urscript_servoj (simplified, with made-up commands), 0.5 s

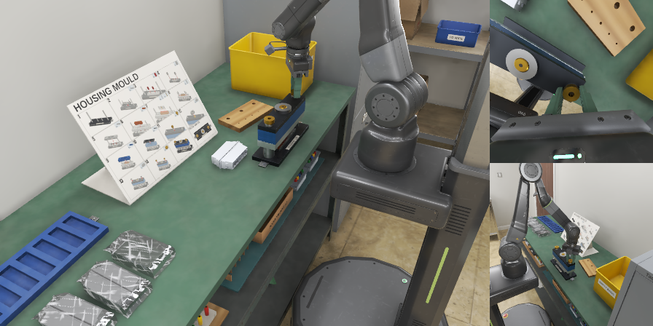R joints 14 27 111 -1 42 130, 388 -152 142, 0 -1 -100, 58 -81 1, 31. Torso joints 520. Base. Camera -60 1014 761, 39 -71 -59, -88 -47 -2
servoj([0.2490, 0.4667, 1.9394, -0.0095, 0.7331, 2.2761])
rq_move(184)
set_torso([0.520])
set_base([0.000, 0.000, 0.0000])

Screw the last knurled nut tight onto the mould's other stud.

servoj([0.2496, 0.4673, 1.9368, -0.0091, 0.7367, 2.2873])
rq_move(149)
set_base([0.000, 0.000, -0.0001])
